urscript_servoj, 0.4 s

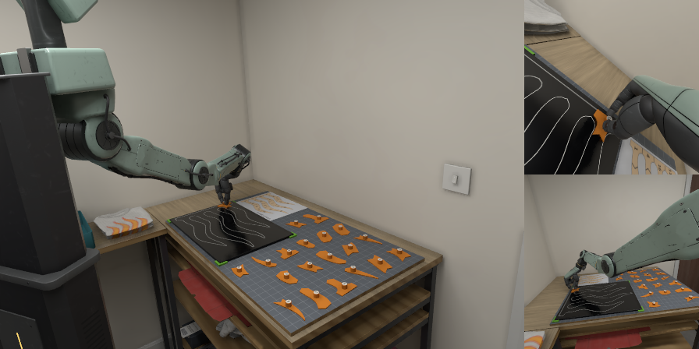R joints 2 55 38 35 -76 -66, 820 96 45, 1 2 -100, 49 87 2, 2, tips 20 41 149, 22 70 150, 8 53 81, -13 49 73. Torso joints 620. Base. Camera -531 -688 628, 88 38 -29, 38 -92 -7
servoj([0.0374, 0.9543, 0.6680, 0.6085, -1.3327, -1.1571])
rq_move(252)
set_thumb([0.020, 0.041, 0.149])
set_index([0.022, 0.070, 0.150])
set_middle([0.008, 0.053, 0.081])
set_ring([-0.013, 0.049, 0.073])
set_torso([0.620])
set_base([0.000, 0.000, 0.0000])

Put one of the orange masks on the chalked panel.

servoj([0.0437, 0.9646, 0.6470, 0.6177, -1.3425, -1.1908])
rq_move(255)
set_thumb([0.020, 0.043, 0.148])
set_index([0.022, 0.068, 0.150])
set_middle([0.008, 0.052, 0.082])
set_ring([-0.013, 0.049, 0.072])
set_base([0.000, 0.000, 0.0001])
